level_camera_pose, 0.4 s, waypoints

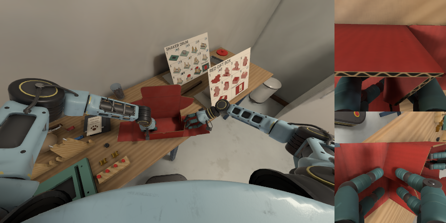R 126 609 318, -74 67 -9, -67 -74 -7, 18, tips 19 -18 131, 19 16 130, -19 18 131, -19 -18 131. L -111 632 302, -3 98 20, -99 -1 -11, 0, tips 18 5 128, 19 -9 128, -19 -4 128, -19 10 130. Base. Head -5 56. Camera 651, 0 83 56, 100 0 0
R531652330426567491433426493018t500500500i500500500m500500500r500500500 L472658325497598520401499489000t500500500i500500500m500500500r500500500 B500500500 E500500

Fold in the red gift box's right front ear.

R517652327427567483435425485023t500499500i500506501 L473661325497598521401500489000t501492498i500512495m500508496r500484493
